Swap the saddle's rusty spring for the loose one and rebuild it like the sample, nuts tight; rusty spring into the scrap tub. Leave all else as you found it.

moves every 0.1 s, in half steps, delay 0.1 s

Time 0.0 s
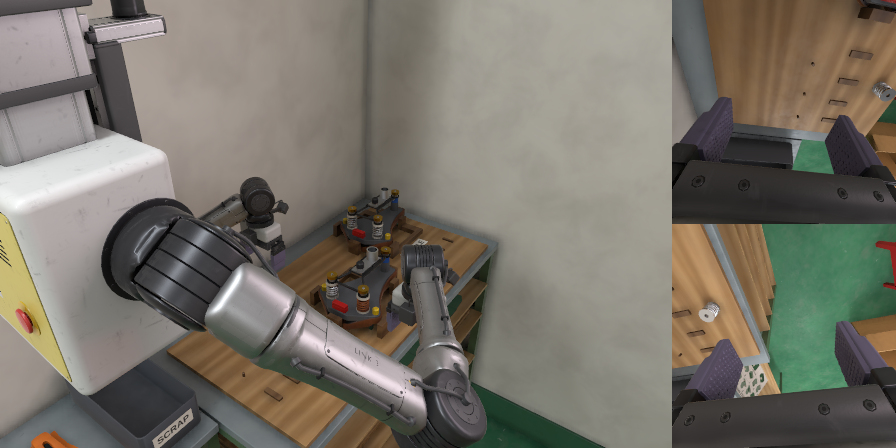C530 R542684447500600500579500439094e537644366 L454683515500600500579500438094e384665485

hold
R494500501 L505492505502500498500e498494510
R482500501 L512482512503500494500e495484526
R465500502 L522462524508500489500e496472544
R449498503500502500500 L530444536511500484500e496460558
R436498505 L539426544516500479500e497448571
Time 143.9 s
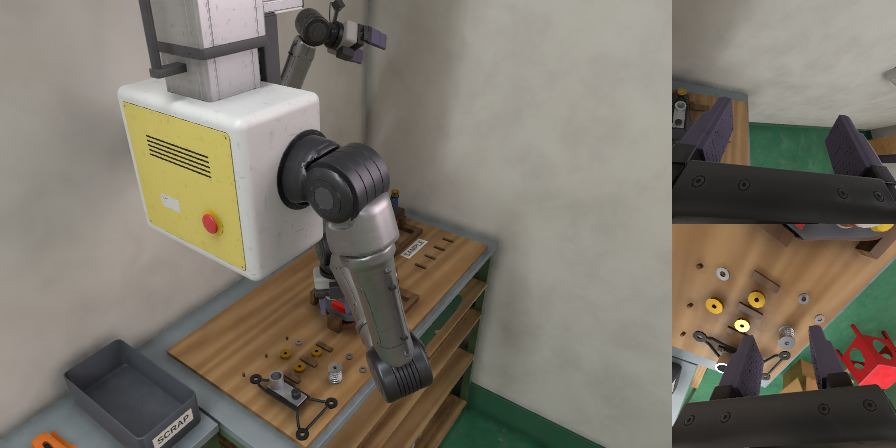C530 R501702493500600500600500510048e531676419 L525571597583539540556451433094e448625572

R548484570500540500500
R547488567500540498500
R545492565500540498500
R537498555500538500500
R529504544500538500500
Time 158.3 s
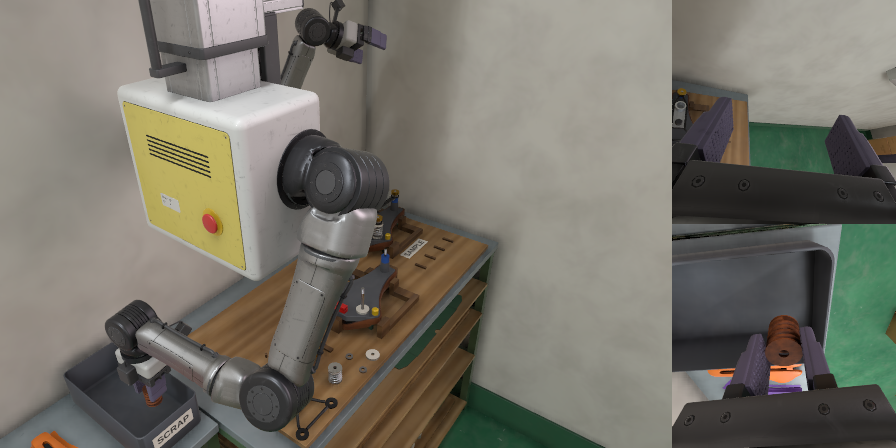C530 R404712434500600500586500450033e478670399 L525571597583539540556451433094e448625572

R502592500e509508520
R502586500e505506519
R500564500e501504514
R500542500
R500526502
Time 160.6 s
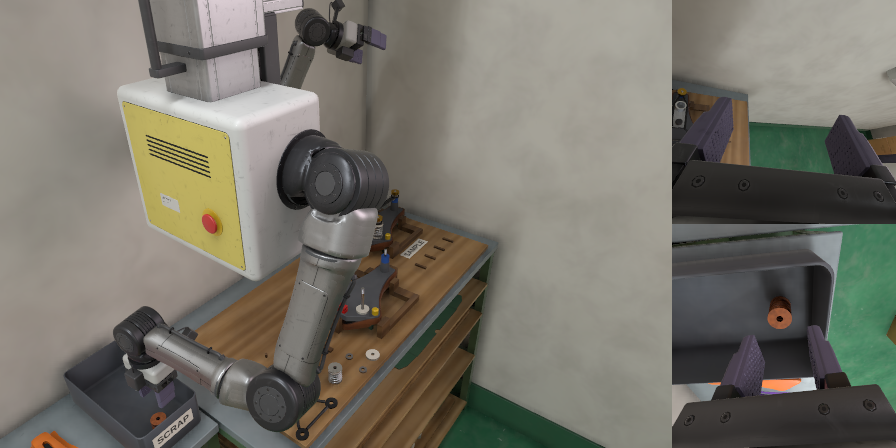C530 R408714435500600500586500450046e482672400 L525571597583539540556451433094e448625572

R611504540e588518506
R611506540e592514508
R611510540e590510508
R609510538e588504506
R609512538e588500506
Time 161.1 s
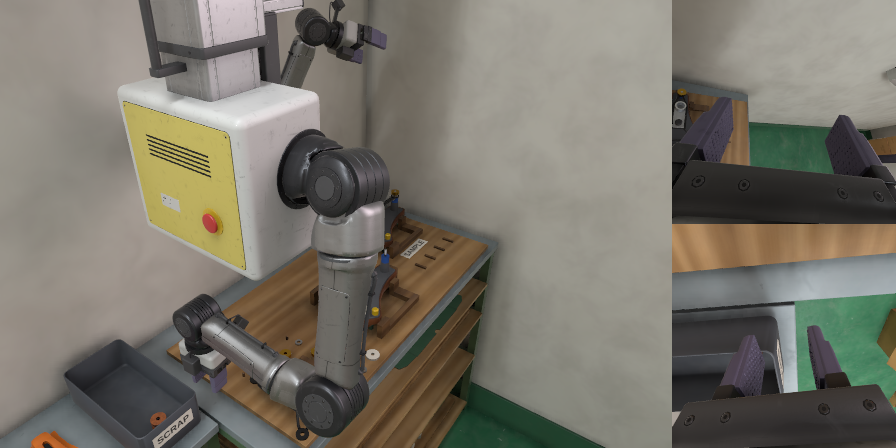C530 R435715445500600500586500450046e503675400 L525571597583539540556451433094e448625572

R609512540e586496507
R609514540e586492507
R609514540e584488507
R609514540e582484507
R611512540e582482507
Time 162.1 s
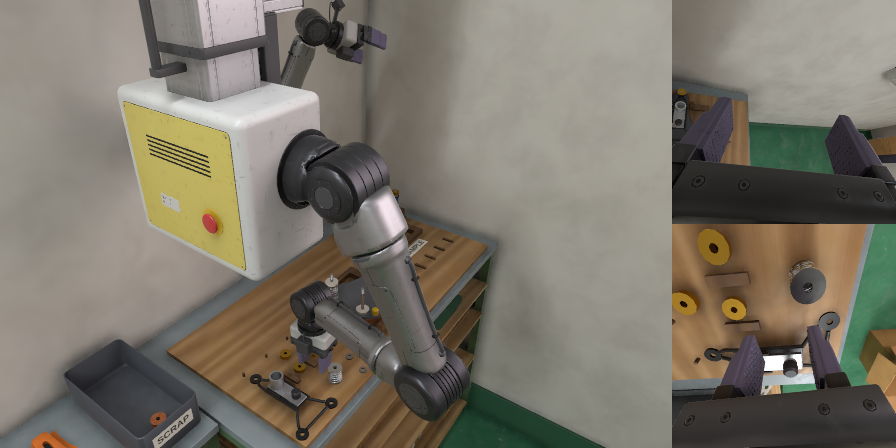C530 R488721464500600500586500450046e545668404 L525571597583539540556451433094e448625572

R540504513
R519502506
R506502503
hold
hold
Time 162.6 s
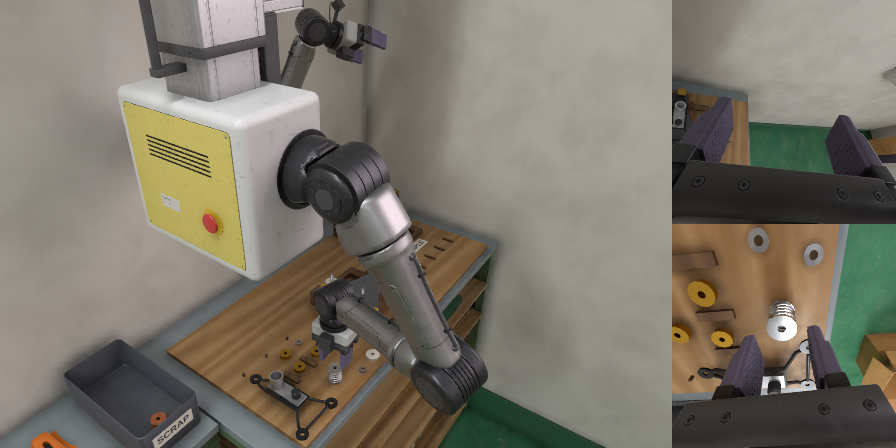C530 R500722468500600500586500450046e550666405 L525571597583539540556451433094e448625572

R500514502
R499530504
R498542502
R498544500
R500538500e497502506
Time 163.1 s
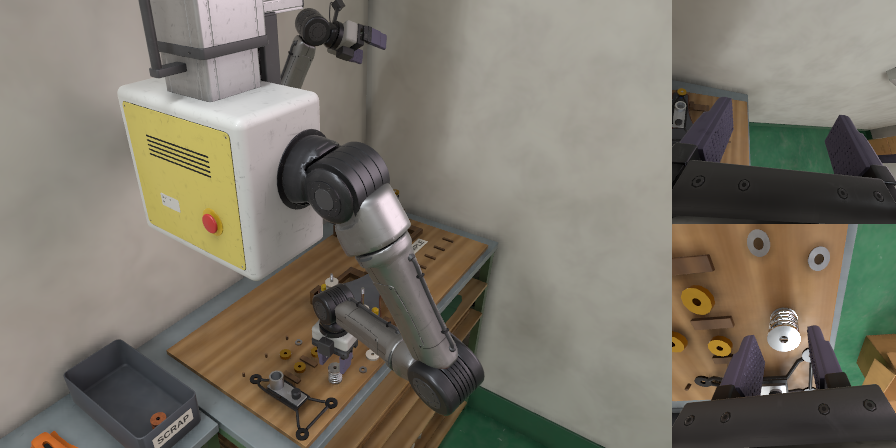C530 R500727469500600500586500450046e549667405 L525571597583539540556451433094e448625572

R502526500
R502516502
R498510500
hold
hold
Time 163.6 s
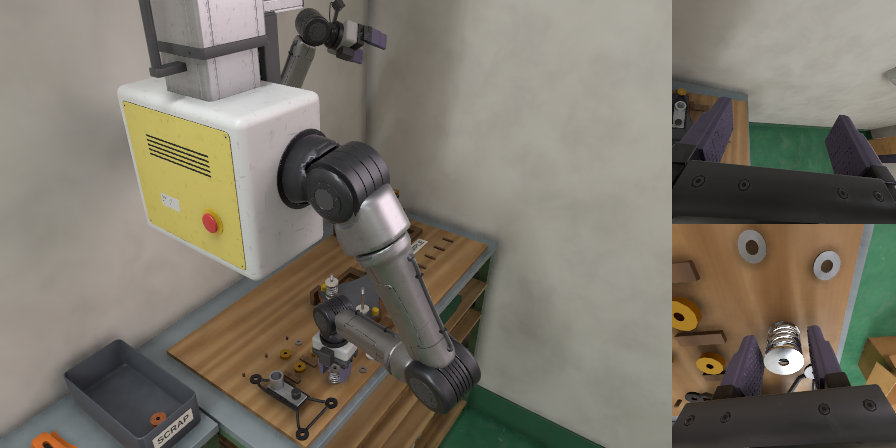C530 R500734469500600500586500450046e548667406 L525571597583539540556451433094e448625572

R500500500500500500478
hold
hold
hold
hold
hold
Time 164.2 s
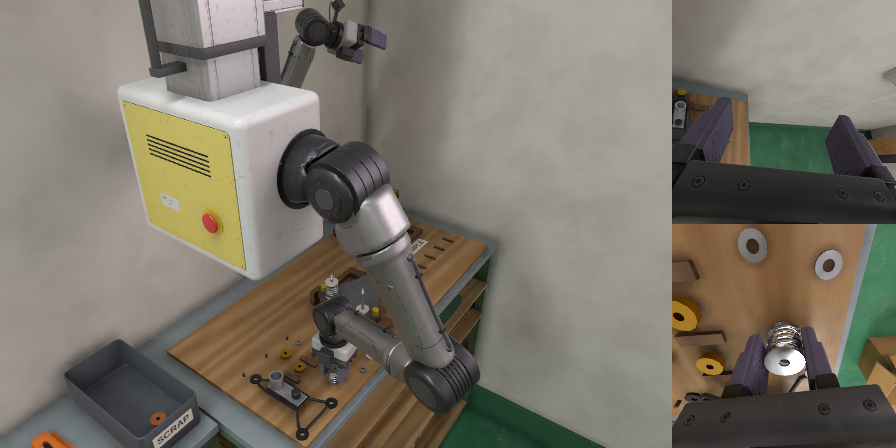C530 R500734469500600500586500450033e548667406 L525571597583539540556451433094e448625572

hold
hold
R500488500
R502474502
R507456516
R514440533
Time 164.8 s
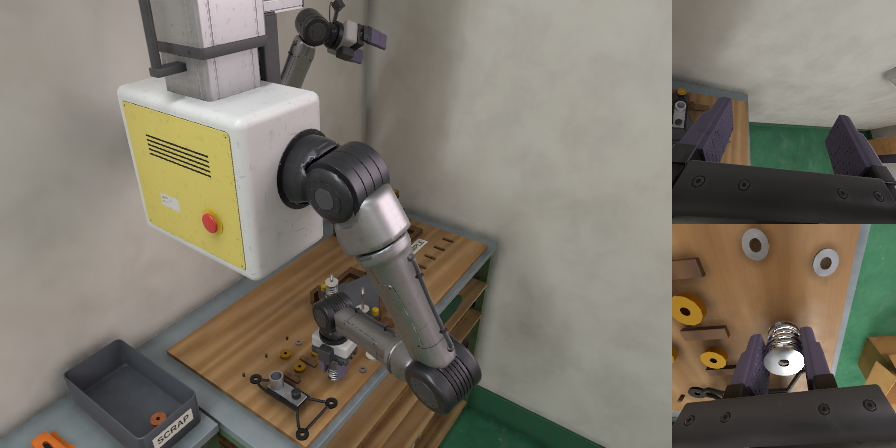C530 R500731469500600500586500450033e548667406 L525571597583539540556451433094e448625572

R520428556
R526424572
R528426580e521500567
R532428583e519496573
R531430585e517494576
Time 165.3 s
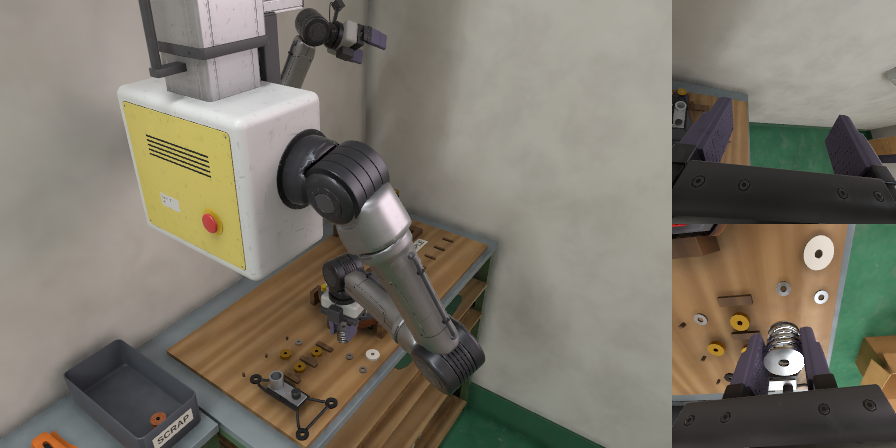C530 R506713485500600500586500450033e552667416 L525571597583539540556451433094e448625572

R531432585
R531434585
R531436585
R530446581
R526462572
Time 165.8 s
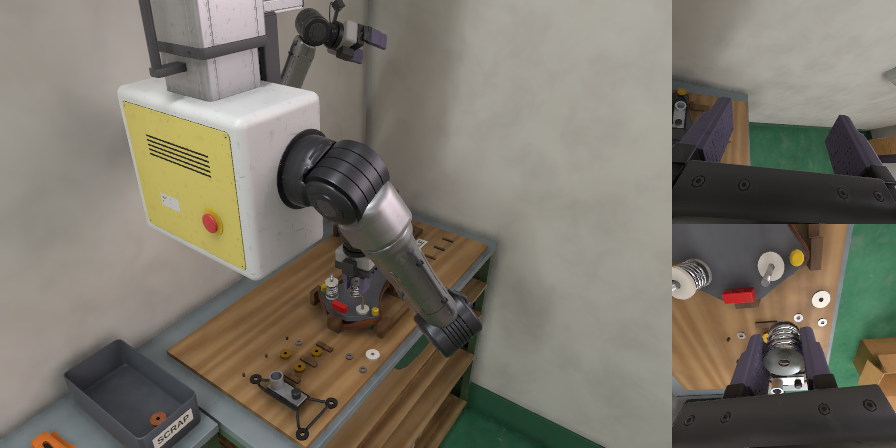C530 R514696507500600500586500450033e555664436 L525571597583539540556451433094e448625572

R519484550
R511502530
R506508513
R501504504
hold
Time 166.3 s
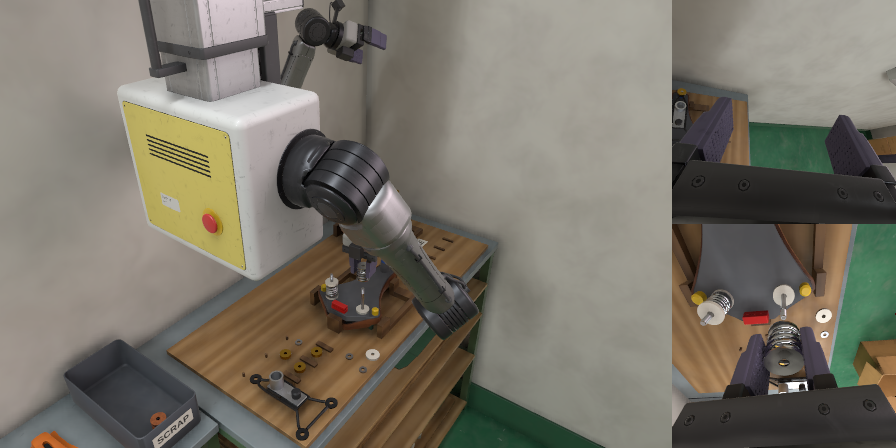C530 R518693517500600500586500450033e555662446 L525571597583539540556451433094e448625572

hold
hold
R500504500
R500510500
R500512500
R500512500
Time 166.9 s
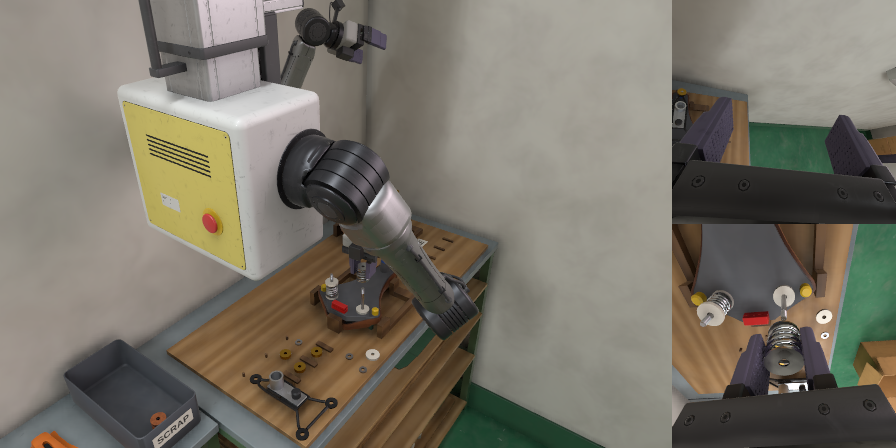C530 R517694517500600500586500450033e555663446 L525571597583539540556451433094e448625572

R500512500
R500512500
R500512500
R500512500
R500512500
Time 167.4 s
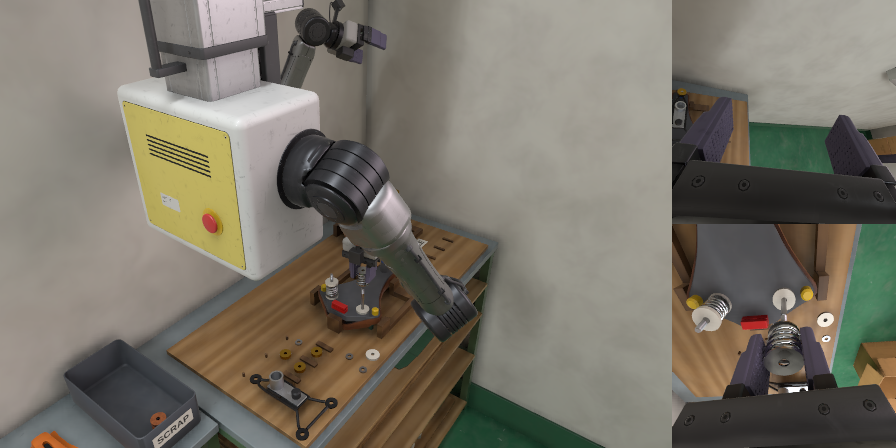C530 R518697517500600500586500450033e555663445 L525571597583539540556451433094e448625572

R500512500
R500512500
R500510498
R500508500
R500506500
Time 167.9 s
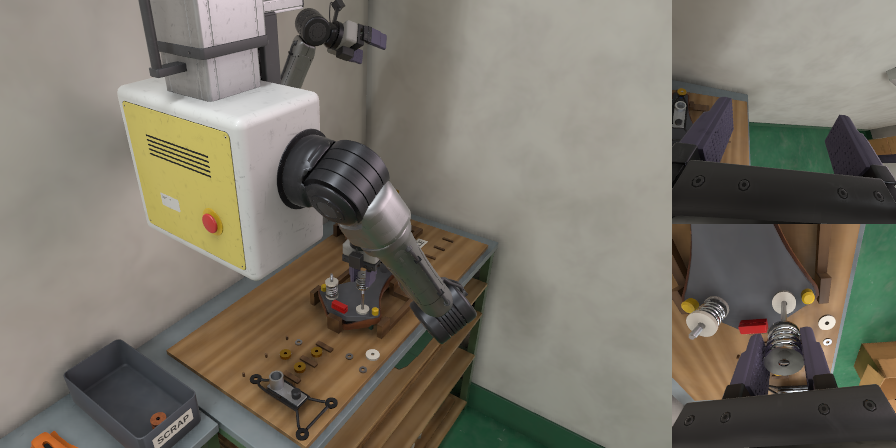C530 R517700517500600500586500450033e554664444 L525571597583539540556451433094e448625572

R500506500
R500506500
R500508500
R500510500
R500512500
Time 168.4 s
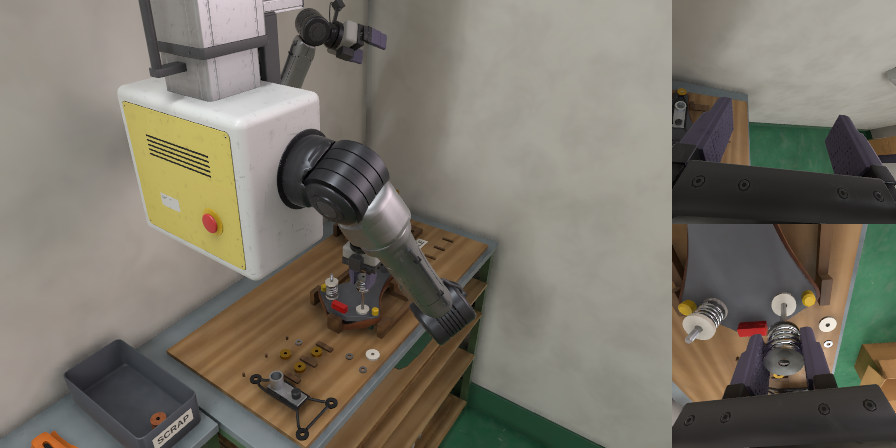C530 R518702517500600500586500450033e554664444 L525571597583539540556451433094e448625572

R500512500
R500512500
R500512500
R500512500
R500512500
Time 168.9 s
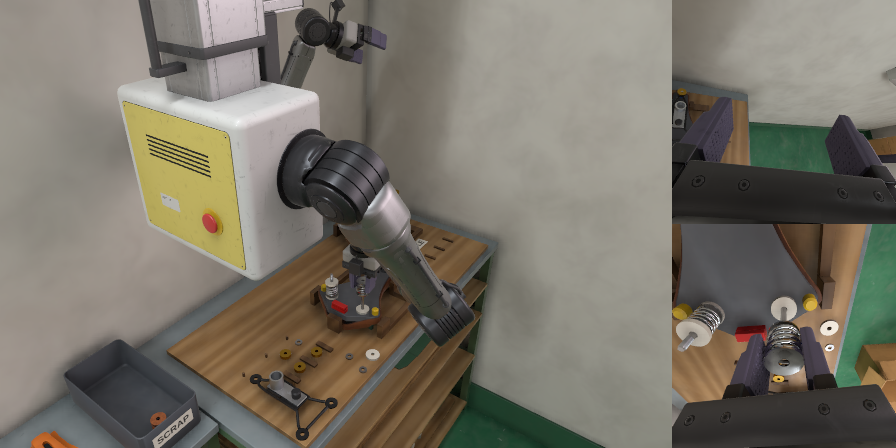C530 R518705517500600500586500450033e553664443 L525571597583539540556451433094e448625572

R500510500
R500510500
R500512500
R500512500
R500512500
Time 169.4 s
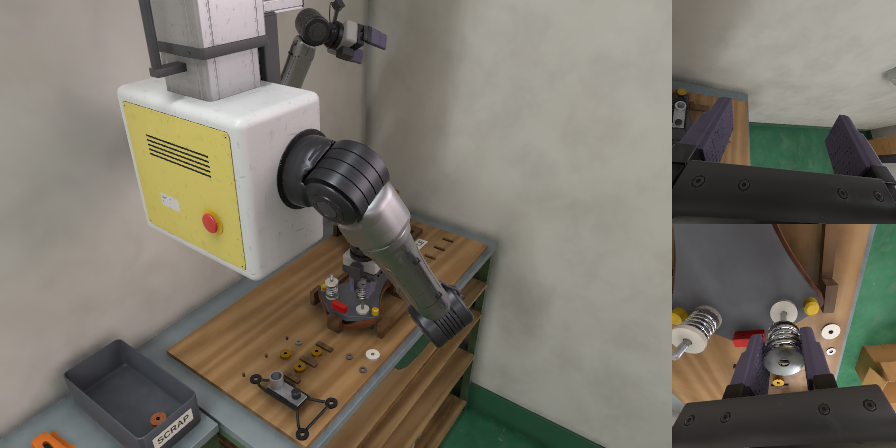C530 R518708517500600500586500450033e552665443 L525571597583539540556451433094e448625572

R500512500
R500512500
R500510500
R500510500
R500512500
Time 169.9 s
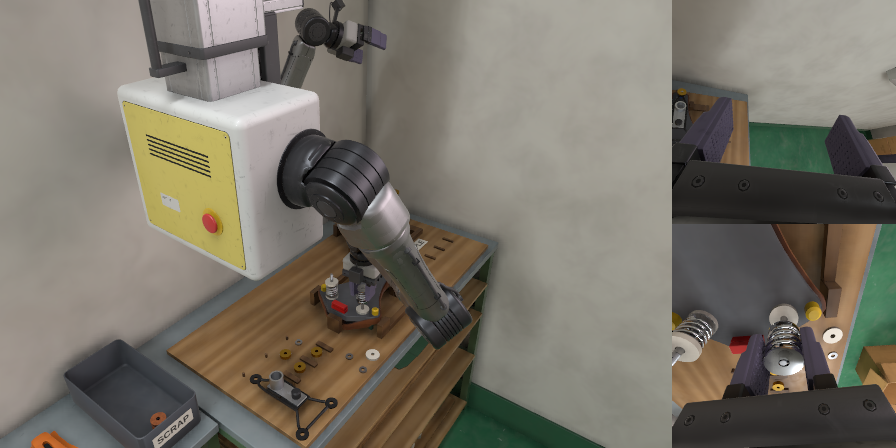C530 R518712517500600500586500450033e552665442 L525571597583539540556451433094e448625572

R500512500e504498503
R500512500
R500512500
R500512500
R500512500
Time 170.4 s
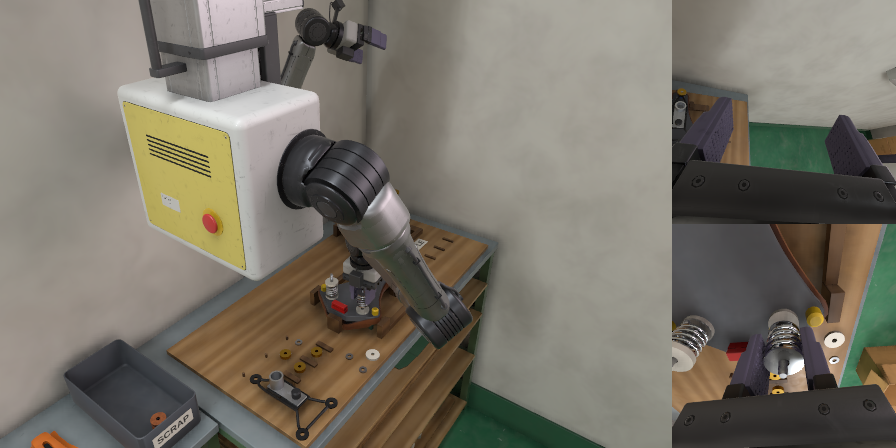C530 R518715517500600500586500450033e552665442 L525571597583539540556451433094e448625572

R500510500
R500510500
R500512500
R500510500
R500506500
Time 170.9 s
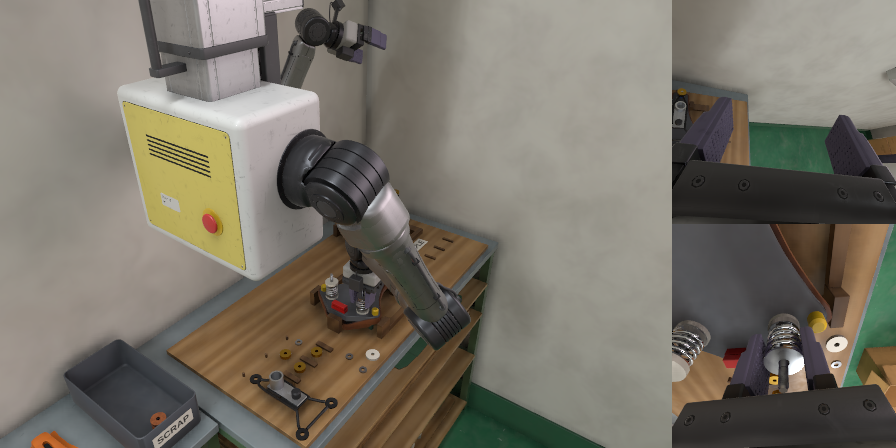C530 R518718517500600500586500450033e551666442 L525571597583539540556451433094e448625572

R500502500
hold
hold
R500500500500500500510
R500500500500500500508
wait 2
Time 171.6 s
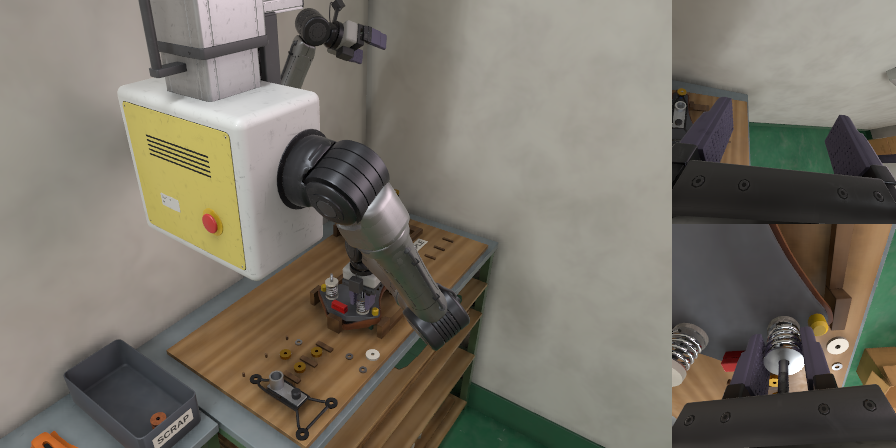C530 R518719517500600500586500450033e551666442 L525571597583539540556451433094e448625572

hold
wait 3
R500492500
R500480500
R500466500
R500456500
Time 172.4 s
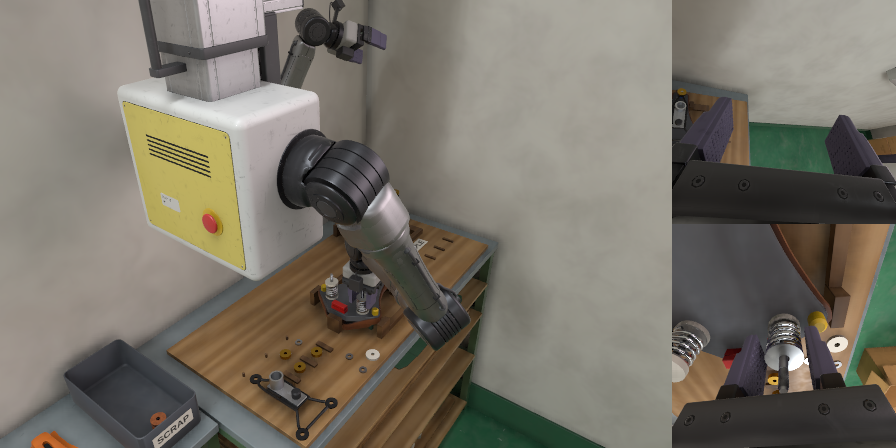C530 R517717517500600500586500450041e551666442 L525571597583539540556451433094e448625572

R500444500
R500438498500500500507
R506444481
R509456461
R514476431
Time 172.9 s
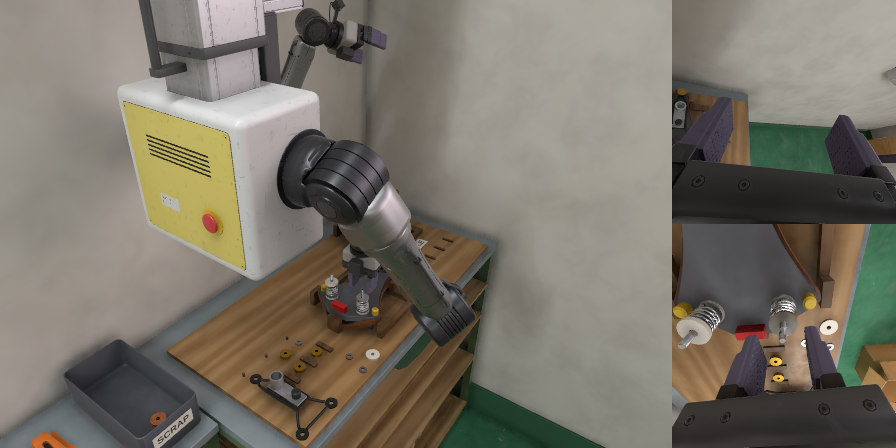C530 R518703515500600501586500450041e554664442 L525571597583539540556451433094e448625572

R518494414
R520520410
R519544418e523488417
R513568437
R510582455
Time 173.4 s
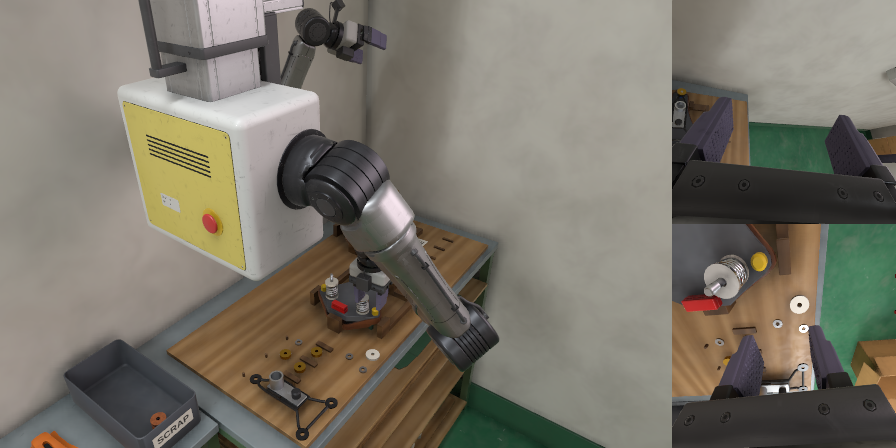C530 R522703498500600500586500450048e560662424 L525571597583539540556451433094e448625572

R505588472
R503584484
R499570494
R500554498
R500534500
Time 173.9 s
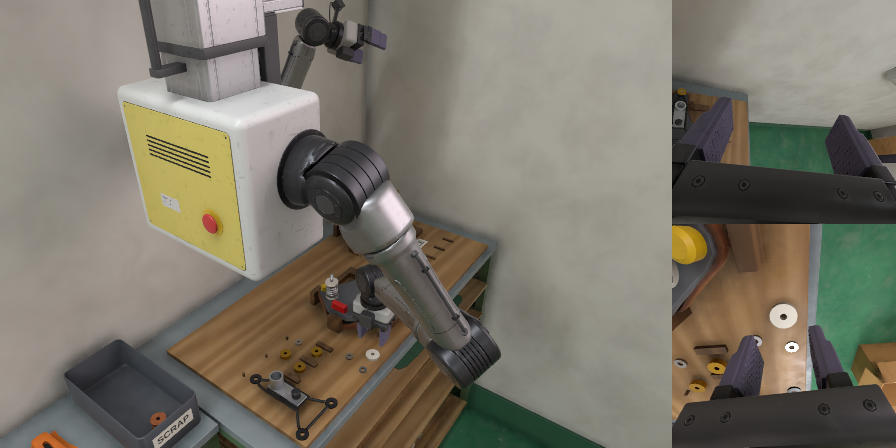C530 R524725489500600500586500450048e558663416 L525571597583539540556451433094e448625572

R502522500
R500512502
R500508500
hold
R500500500
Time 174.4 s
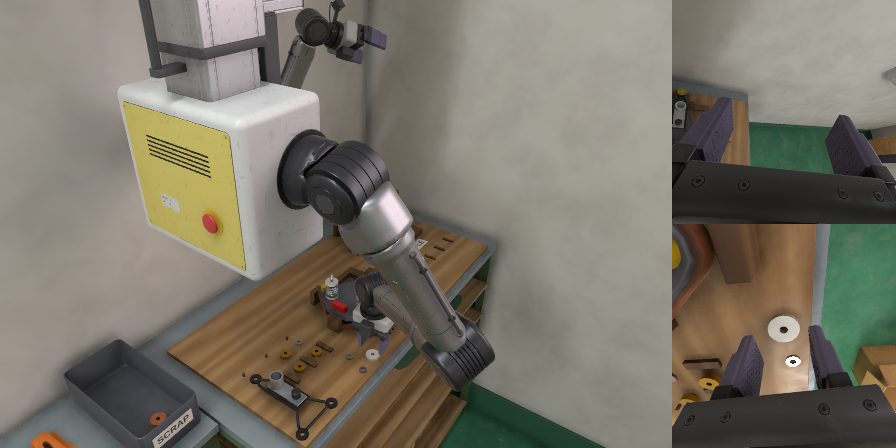C530 R524731489500600500586500450048e556665416 L525571597583539540556451433094e448625572

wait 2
R500514500
R500528500
R498534500
R498530500
R500524498
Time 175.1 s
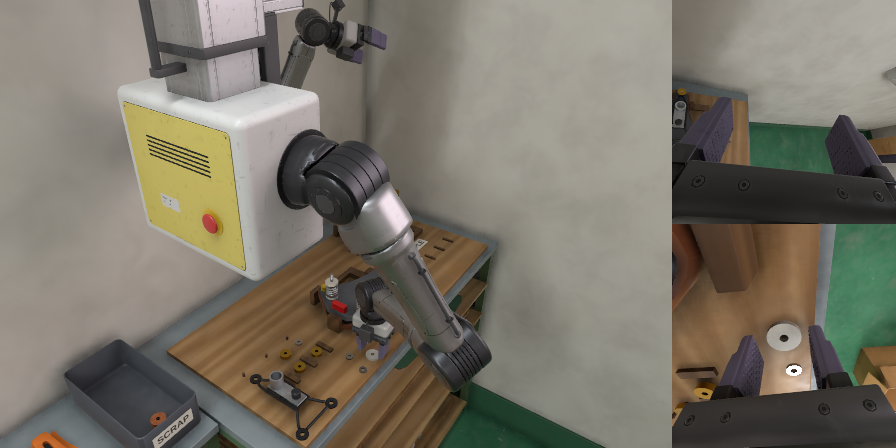C530 R523735489500600500586500450048e554665417 L525571597583539540556451433094e448625572

R500516500
hold
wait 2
R500500498500500500478
hold
R500500500
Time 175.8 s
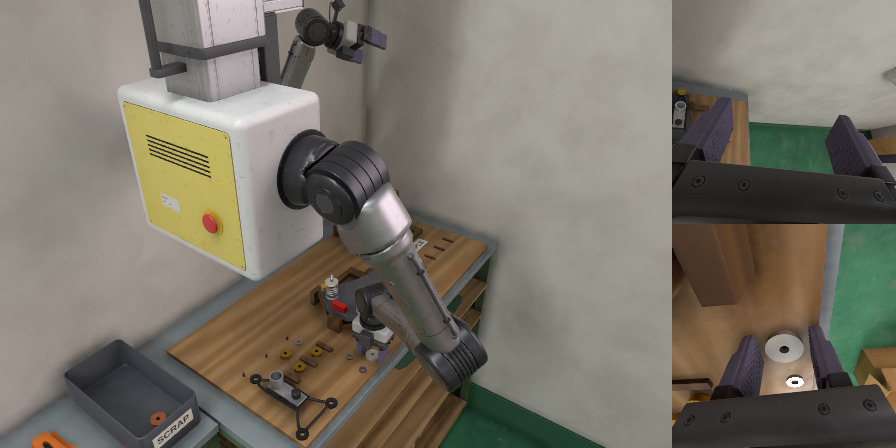C530 R523739488500600500586500450048e553666417 L525571597583539540556451433094e448625572

hold
hold
hold
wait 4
R500490500
R500480500e512492500
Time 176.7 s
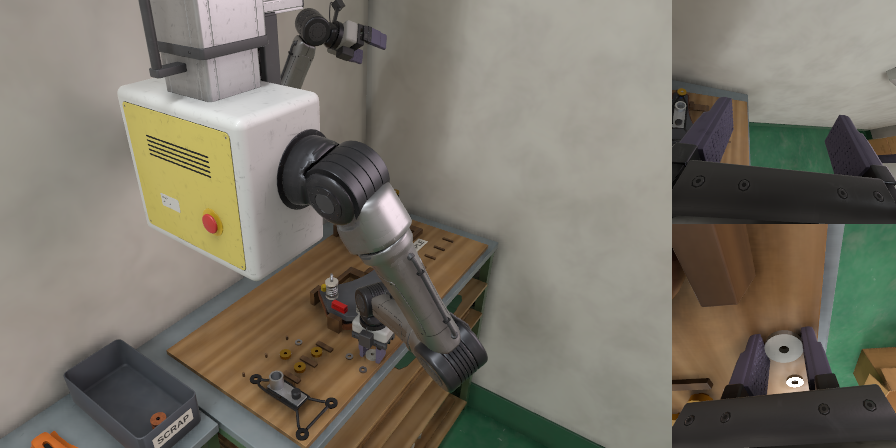C530 R523739489500600500586500450034e553666417 L525571597583539540556451433094e448625572

R502466500
R502454500
R500436502
R499420504
R498406512
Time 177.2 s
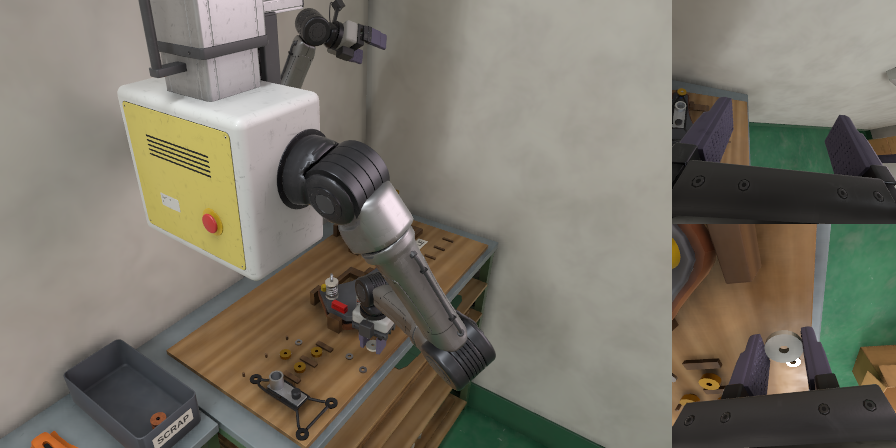C530 R523729489500600500586500450034e557664416 L525571597583539540556451433094e448625572

R496402522
R491406537
R488416555e505498562
R485438574e495504582
R482458586
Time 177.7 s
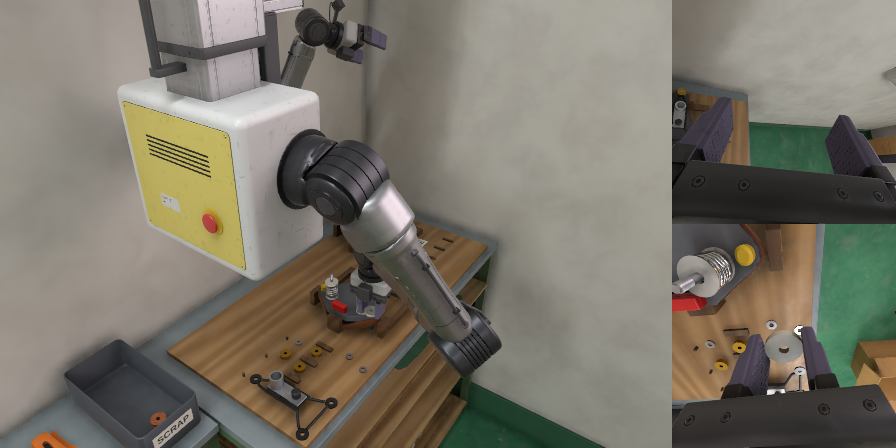C530 R522705496500600500586500450034e560662423 L525571597583539540556451433094e448625572

R481474582
R483482570
R489490551
R492494533
R497496516
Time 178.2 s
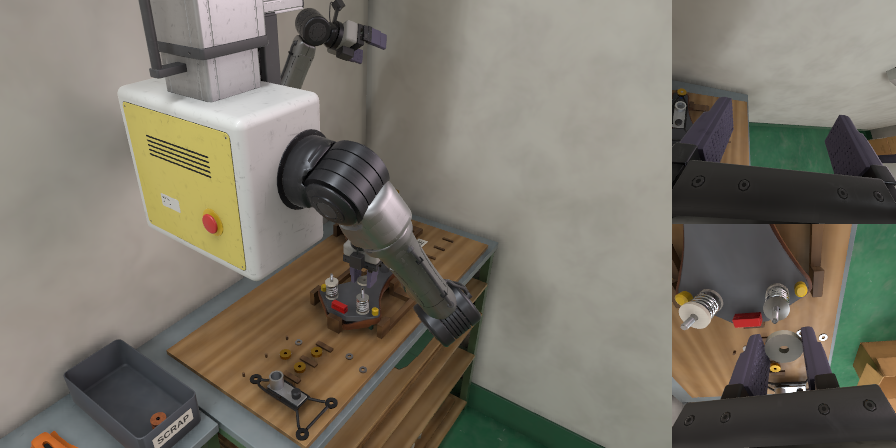C530 R518698515500600500586500450034e555663443 L525571597583539540556451433094e448625572

hold
hold
hold
R500504500
R500508500
R500512500
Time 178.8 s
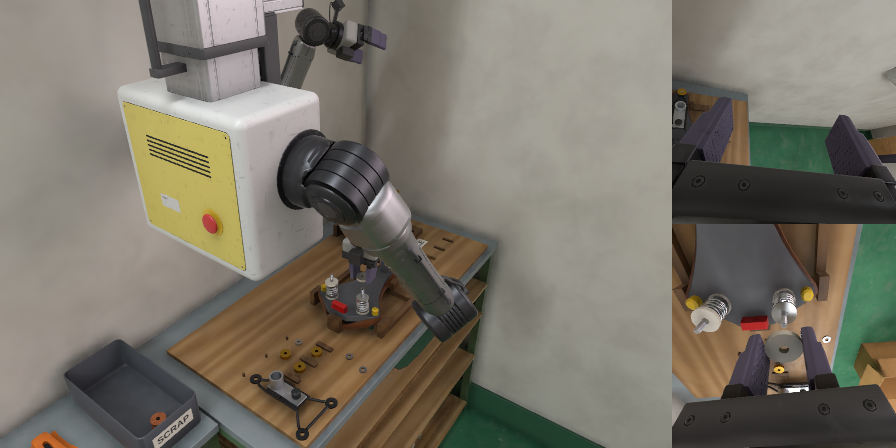C530 R517698517500600500586500450034e555663445 L525571597583539540556451433094e448625572

R500512500
R500512500
R500512500
R500512500
R500512500
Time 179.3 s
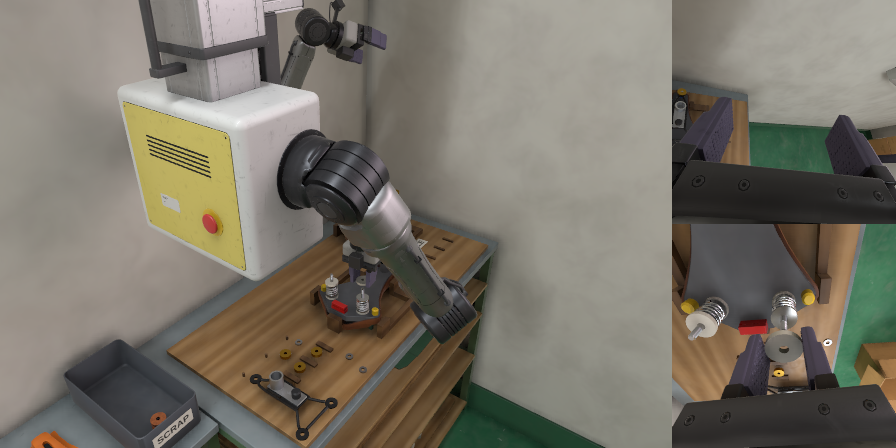C530 R518701517500600500586500450034e554664444 L525571597583539540556451433094e448625572

R500512500
R500512500
R500512500
R500512500
R500510500
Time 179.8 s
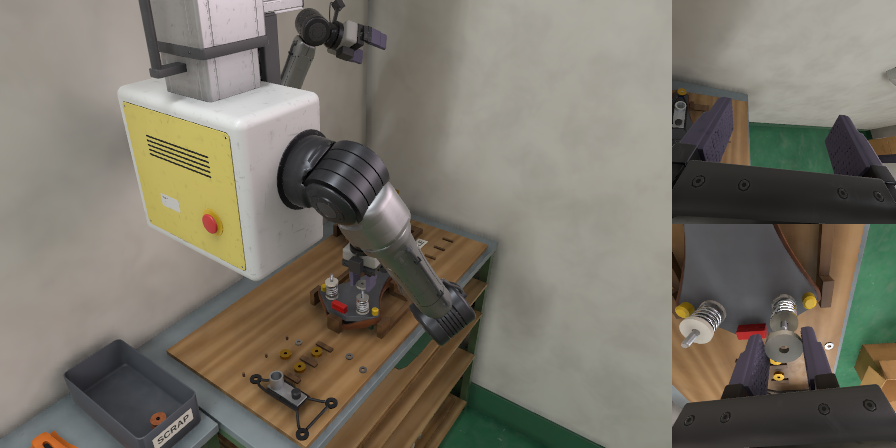C530 R518704517500600500586500450034e554664444 L525571597583539540556451433094e448625572

R500508500
R500506500
R500506500
R500506500
R500510500
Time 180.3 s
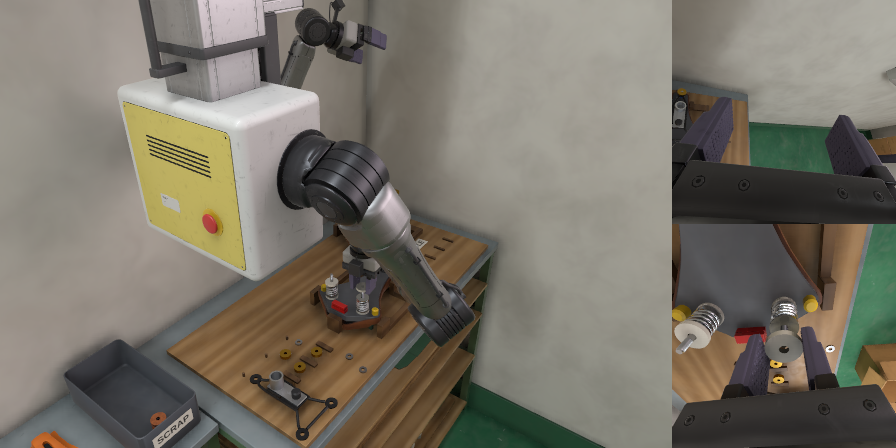C530 R518706517500600500586500450034e553664443 L525571597583539540556451433094e448625572

R500512500
R500512500
R500512500
R500512500
R500512500
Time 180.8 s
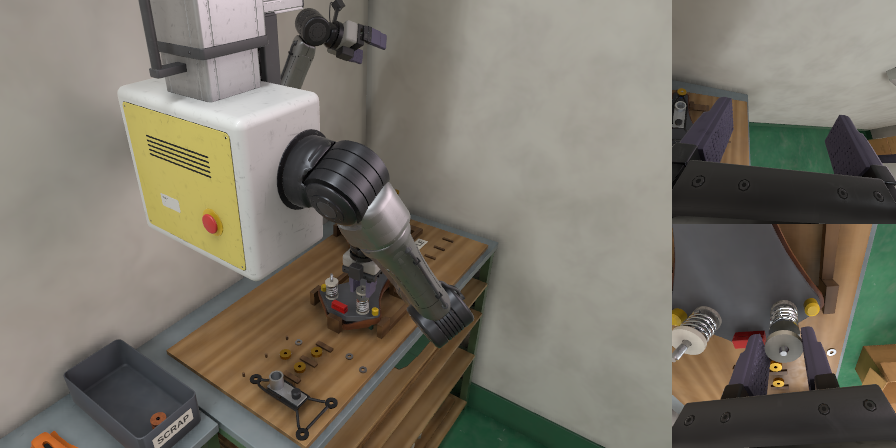C530 R518709517500600500586500450034e553665443 L525571597583539540556451433094e448625572

R500512500
R500512500
R500512500
R500510500
R500508500
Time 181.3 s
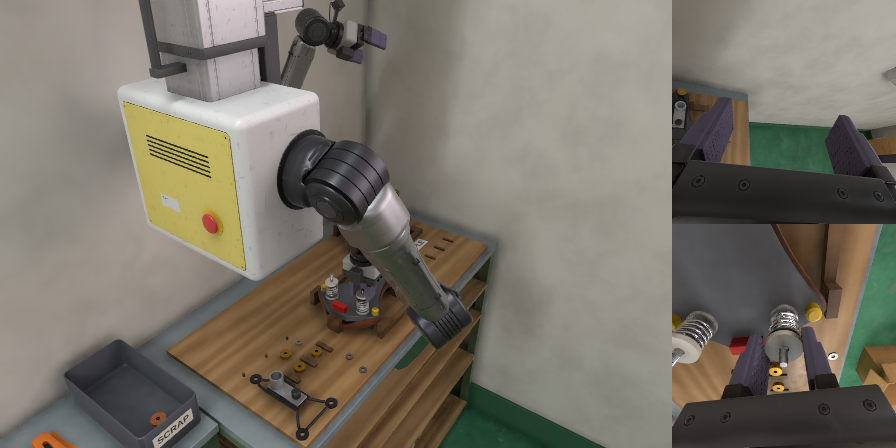C530 R518712517500600500586500450034e552665442 L525571597583539540556451433094e448625572

hold
R500502500
hold
hold
R500500500500500500510
R500500500500500500508
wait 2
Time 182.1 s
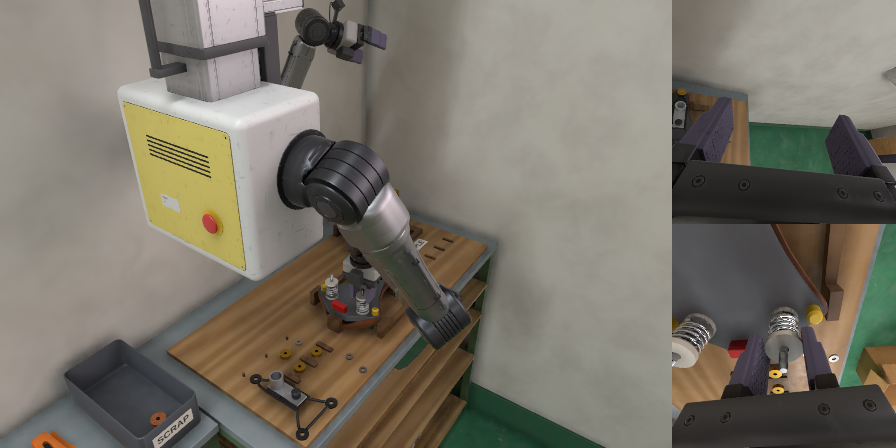C530 R518713517500600500586500450034e552666442 L525571597583539540556451433094e448625572

hold
hold
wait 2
R500490500
R500476500
R500460500
